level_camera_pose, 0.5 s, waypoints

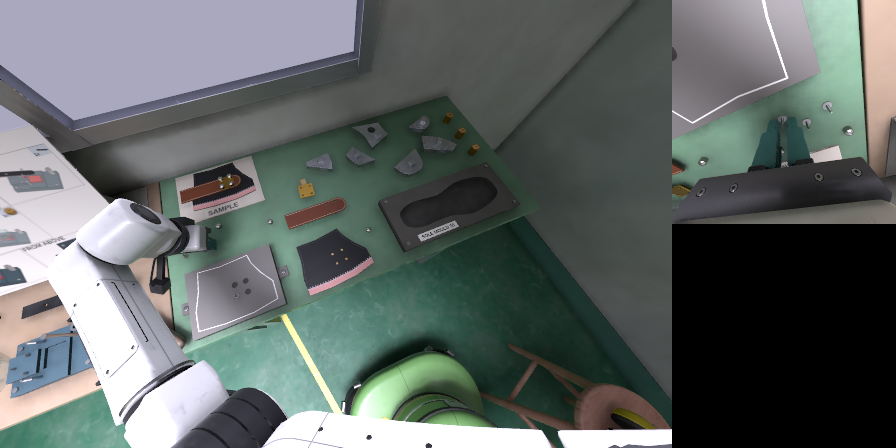R -319 531 168, -3 98 20, -99 0 -12, 14. Base. Head -22 67. Camera 552, 0 92 39, 100 0 0
R420633292497598520401500488014 B500500500 E500500

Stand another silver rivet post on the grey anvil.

R420633292497598520401500488000
